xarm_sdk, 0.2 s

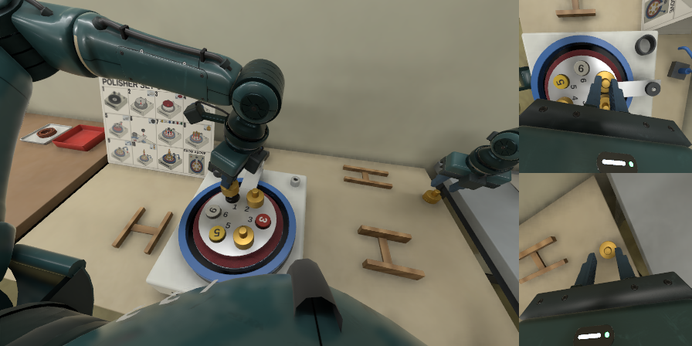R 576 -430 854, 33 -8 -94, -25 -97 -1, 34. L 367 137 972, 9 33 -94, 96 -26 0, 15. Base. Head 12 45. Camera 109 17 1266, 69 15 -71, 21 -98 0
right.set_servo_cartesian([575.9, -430.2, 854.1, -179.6, -20.1, -14.6])
right.set_gripper_position(263)
left.set_servo_cartesian([366.8, 136.7, 971.9, 179.8, -20.0, 74.8])
left.set_gripper_position(117)
base.move(0.0, 0.0, 0.0)
head.move(12.0, 45.0)

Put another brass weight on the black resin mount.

right.set_servo_cartesian([580.0, -435.8, 847.9, -180.0, -20.2, -15.2])
left.set_servo_cartesian([366.5, 136.8, 972.6, 179.8, -20.0, 74.8])
left.set_gripper_position(1)
base.move(-0.1, 0.1, 0.0)
